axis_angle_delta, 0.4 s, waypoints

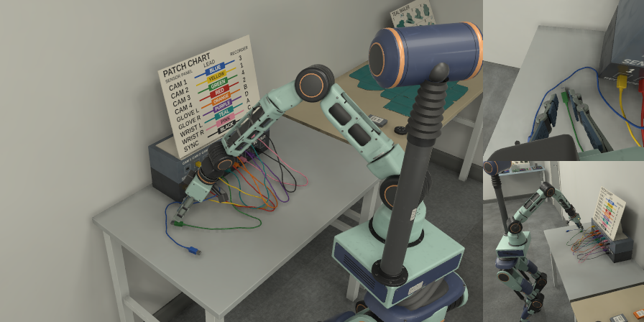R 540 418 58, 36 35 -87, 70 -72 0, 28. Base. Camera -663 936 1149, 70 -44 -57, -53 -85 0

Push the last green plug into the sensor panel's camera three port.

position: 0.0 0.1 -2.8
base: 0.0 0.0 0.0
